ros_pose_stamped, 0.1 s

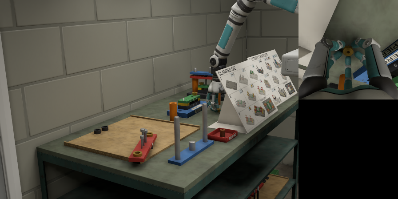R 596 -166 19, 0 0 -100, 95 -32 0, 37, tips 0 -26 146, 25 -8 146, 15 22 146, -16 21 146, -25 -8 147. Base. Camera -247 1588 544, 58 -78 -23, -81 -58 -4
pose: {position: {x: 0.5965, y: -0.1656, z: 0.0192}, orientation: {x: -0.811, y: -0.585, z: 0.000, w: 0.001}}
gripper: {position: 0.0368}
thumb: {thumb_x: 0.0000, thumb_y: -0.0263, thumb_z: 0.1465}
index: {index_x: 0.0249, index_y: -0.0083, index_z: 0.1462}
middle: {middle_x: 0.0151, middle_y: 0.0217, middle_z: 0.1464}
ring: {ring_x: -0.0157, ring_y: 0.0214, ring_z: 0.1462}
little: {little_x: -0.0255, little_y: -0.0079, little_z: 0.1466}
base: {forward: 0.0000, left: 0.0000, turn_left: 0.000}

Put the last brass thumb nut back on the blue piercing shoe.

pose: {position: {x: 0.5965, y: -0.1655, z: 0.0191}, orientation: {x: -0.811, y: -0.585, z: 0.000, w: 0.001}}
gripper: {position: 0.0307}
thumb: {thumb_x: 0.0000, thumb_y: -0.0223, thumb_z: 0.1464}
index: {index_x: 0.0219, index_y: -0.0073, index_z: 0.1462}
middle: {middle_x: 0.0136, middle_y: 0.0182, middle_z: 0.1464}
ring: {ring_x: -0.0132, ring_y: 0.0189, ring_z: 0.1462}
little: {little_x: -0.0215, little_y: -0.0069, little_z: 0.1466}
